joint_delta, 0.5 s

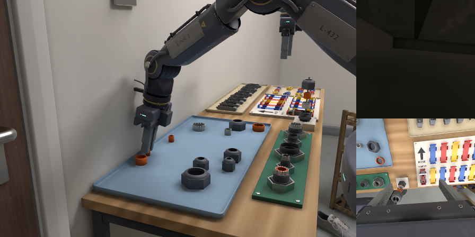R joints 4 3 -16 95 -19 75 -16, 371 -404 1056, 1 0 -100, 0 -100 0, 110. L joints -16 60 -10 66 -18 47 22, 647 99 849, 22 0 -97, 1 -100 0, 11. Torso joints 490. Base. Camera 240 806 1164, 39 -88 -28, -91 -41 -1

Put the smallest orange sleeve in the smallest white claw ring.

R500498500501500500500500 L447381490619494519530497 B500500500
